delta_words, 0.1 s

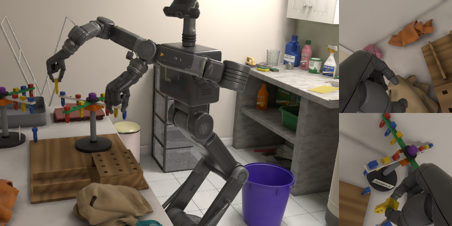R -497 424 1766, 1 100 -1, -100 1 -9, 4, tips 15 33 124, 16 58 126, 7 45 62, -10 42 56, -22 42 51. L -165 416 1319, -1 100 0, 86 0 51, 15, tips 15 -26 124, 15 -68 125, 6 -43 74, -10 -40 66, -22 -39 59. Base. Camera 1542, 1 30 95, 100 -4 0

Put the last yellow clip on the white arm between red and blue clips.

R right 30 up 8 away 13 tipnear 1 ccw 18 close 4t503517495i502483493m500500500r499501499l501499500 L right 0 close 1t500501500i500500500m500500500r500500500l500500500 B500500500
